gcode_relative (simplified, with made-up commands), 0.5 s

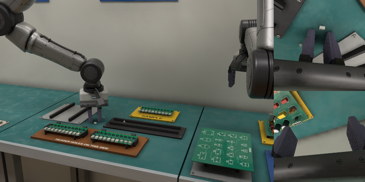R 215 -239 953, 13 -4 -99, 26 97 0, 94. L 98 265 816, 5 2 -100, -47 88 0, 20. Base. Camera -724 -172 1186, 91 31 -28, 32 -95 0

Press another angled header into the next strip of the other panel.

T2 G91 G1 X-4.9 Y-2.3 Z32.3 A1.3 B-2.6 C-24.3 S16.6
